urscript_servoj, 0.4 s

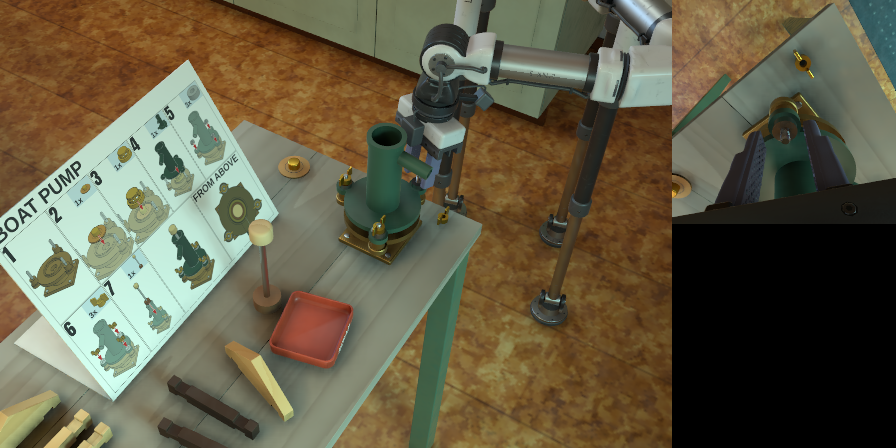R joints -45 89 92 132 97 85 134, 596 -145 861, 9 -7 -99, 66 76 1, 34. Torso joints 616. Camera 1557 1 1787, -65 -19 -74, -29 96 0
servoj([-0.7794, 1.5503, 1.6021, 2.2959, 1.6967, 1.4878, 2.3359])
rq_move(177)
set_torso([0.616])

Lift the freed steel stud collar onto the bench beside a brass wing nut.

servoj([-0.7829, 1.5391, 1.6327, 2.2970, 1.7279, 1.4713, 2.3351])
